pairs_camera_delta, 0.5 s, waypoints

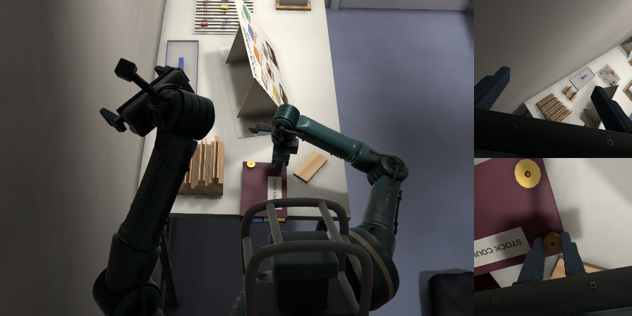R 123 18 1578, -3 58 81, 12 -80 58, 22. L -176 -111 921, -51 -25 82, 73 -64 26, 110. Base. Camera 1331, 1 -59 -81

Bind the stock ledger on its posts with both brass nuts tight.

R: position x=+0 y=+0 z=+0 rotation rx=+1.0 ry=-17.0 rz=-23.3 grip=+16 | L: position x=+0 y=+0 z=+0
